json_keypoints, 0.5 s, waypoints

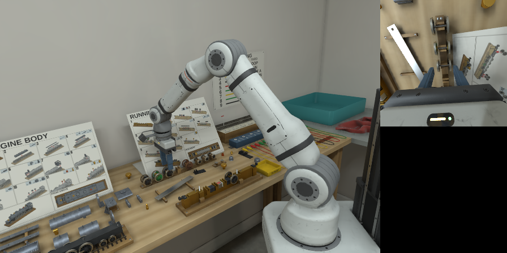R 524 -314 922, 0 0 -100, 62 -78 0, 48. Base. Camera 289 590 1403, 13 -94 -33, -99 -11 -9
{"arm": {"points": [524.3, -314.0, 1042.3, 502.7, -287.2, 922.4, 544.9, -340.2, 922.1]}, "base": [0.0, 0.0, 0.000]}

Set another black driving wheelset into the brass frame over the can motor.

{"arm": {"points": [526.3, -313.8, 1008.6, 505.1, -287.4, 888.6, 547.7, -340.1, 888.6]}, "base": [0.1, 0.0, 0.000]}
